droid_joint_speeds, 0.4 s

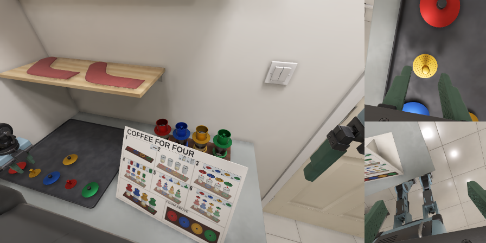R joints 129 50 -77 128 -58 104 -88, 300 -198 414, 0 0 -100, -14 -99 0, 110. L joints 66 87 -78 65 -90 61 71, 314 760 69, 0 17 -98, 100 1 0, 38. Torso joints 487. Base. Head 15 40. Camera 136 22 619, 74 20 -64, 26 -97 0

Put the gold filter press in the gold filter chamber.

[0.00, 0.00, 0.00, 0.00, 0.00, 0.00, 0.00, 0.00, -0.08, -0.11, -0.03, -0.14, 0.04, -0.12, -0.03, 0.66, 0.000, 0.000, 0.000, 0.000, 0.00, 0.00]
